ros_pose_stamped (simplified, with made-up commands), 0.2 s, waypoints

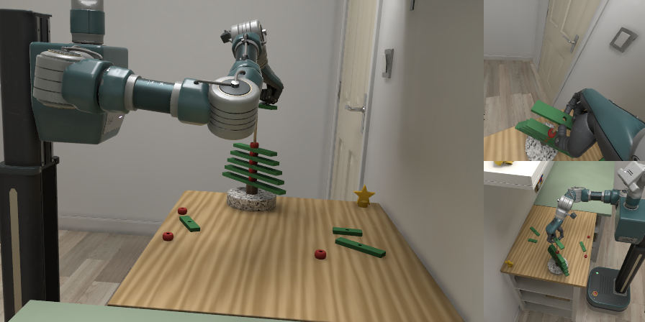R 437 224 274, -18 19 -96, 72 70 0, 11, tips 18 28 107, 18 63 108, 6 44 67, -10 41 59, -22 41 54. Base. Camera 470 -1115 409, -5 98 -21, 100 6 5
pose: {position: {x: 0.4372, y: 0.2244, z: 0.2738}, orientation: {x: -0.387, y: -0.913, z: -0.051, w: 0.122}}
gripper: {position: 0.0105}
thumb: {thumb_x: 0.0176, thumb_y: 0.0283, thumb_z: 0.1066}
index: {index_x: 0.0179, index_y: 0.0633, index_z: 0.1081}
middle: {middle_x: 0.0063, middle_y: 0.0444, middle_z: 0.0668}
ring: {ring_x: -0.0100, ring_y: 0.0413, ring_z: 0.0594}
little: {little_x: -0.0217, little_y: 0.0406, little_z: 0.0537}
base: {forward: 0.0000, left: 0.0000, turn_left: 0.000}

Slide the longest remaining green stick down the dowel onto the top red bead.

pose: {position: {x: 0.4373, y: 0.2243, z: 0.2666}, orientation: {x: -0.386, y: -0.913, z: -0.050, w: 0.123}}
gripper: {position: 0.0075}
thumb: {thumb_x: 0.0168, thumb_y: 0.0296, thumb_z: 0.1058}
index: {index_x: 0.0179, index_y: 0.0593, index_z: 0.1063}
middle: {middle_x: 0.0063, middle_y: 0.0444, middle_z: 0.0669}
ring: {ring_x: -0.0101, ring_y: 0.0413, ring_z: 0.0594}
little: {little_x: -0.0215, little_y: 0.0406, little_z: 0.0529}
base: {forward: 0.0002, left: 0.0001, turn_left: 0.000}
